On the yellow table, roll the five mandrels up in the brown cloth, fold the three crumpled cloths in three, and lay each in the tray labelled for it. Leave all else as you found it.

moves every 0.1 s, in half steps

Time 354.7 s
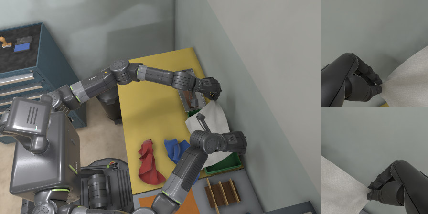C559 R563706325527596506594473522000t515540626i521553626m503549627r488547622l472549609e480677253 L550708382528596506406528480000t515460625i522448626m504449625r488453621l473452610e444687409

hold
hold
hold
hold
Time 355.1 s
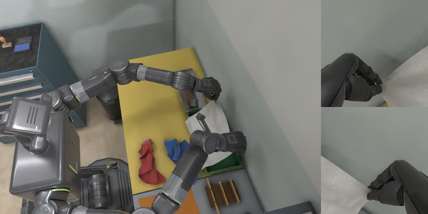C559 R563706325527596506594473522000t515540626i521553626m503549627r488547622l472549609e480677253 L550708382528596506406528480000t515460625i522448626m504449625r488453621l473452610e444687409

hold
hold
hold
hold
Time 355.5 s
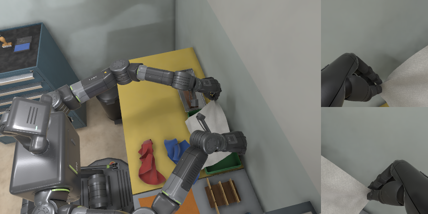C559 R563706325527596506594473522000t515540626i521553626m503549627r488547622l472549609e480677253 L550708382528596506406528480000t515460625i522448626m504449625r488453621l473452610e444687409

hold
hold
hold
hold
hold
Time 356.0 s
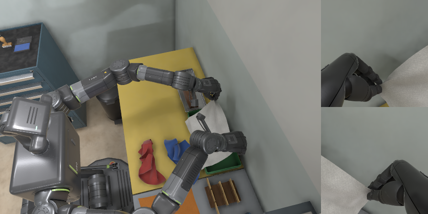C559 R563706325527596506594473522000t515540626i521553626m503549627r488547622l472549609e480677253 L550708382528596506406528479000t515460625i522448626m504449625r488453621l473452610e444687409

hold
hold
hold
hold
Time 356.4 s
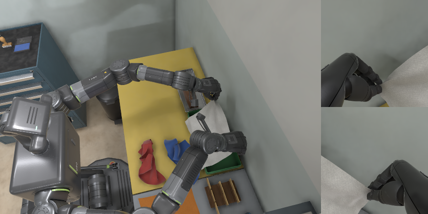C559 R563706325527596506594473522000t515540626i521553626m503549627r488547622l472549609e480677253 L550708382528596506406528479000t515460625i522448626m504449625r488453621l473452610e444687409

hold
hold
hold
hold
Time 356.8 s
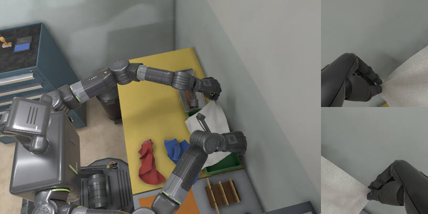C559 R563706325527596506594473522000t515540626i521553626m503549627r488547622l472549609e480677253 L550708382528596506406528479000t515460625i522448626m504449625r488453621l473452610e444687409

hold
hold
hold
hold
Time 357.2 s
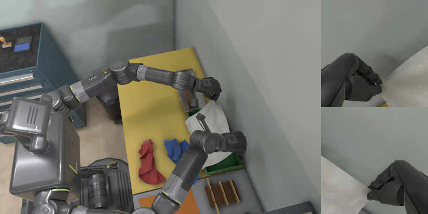C559 R563706325527596506594473522000t515540626i521553626m503549627r488547622l472549609e480677253 L550708382528596506406528479000t515460625i522448626m504449625r488453621l473452610e444687409

hold
hold
hold
hold
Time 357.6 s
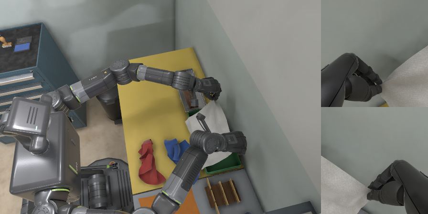C559 R563706325527596506594473522000t515540626i521553626m503549627r488547622l472549609e480677253 L550708382528596506406528480000t515460625i522448626m504449625r488453621l473452610e444687409

hold
hold
hold
hold
